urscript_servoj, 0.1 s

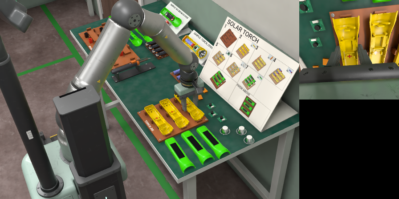R joints 82 36 -2 112 2 32 -86, 95 -474 41, 0 0 -100, -1 100 0, 40. Torso joints 492. Camera -1019 140 1206, 70 -28 -66, -44 -90 -9
servoj([1.4306, 0.6247, -0.0294, 1.9548, 0.0324, 0.5601, -1.4965])
rq_move(162)
set_torso([0.492])

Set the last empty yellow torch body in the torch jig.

servoj([1.4315, 0.6334, -0.0286, 1.9556, 0.0329, 0.5499, -1.4970])
rq_move(171)
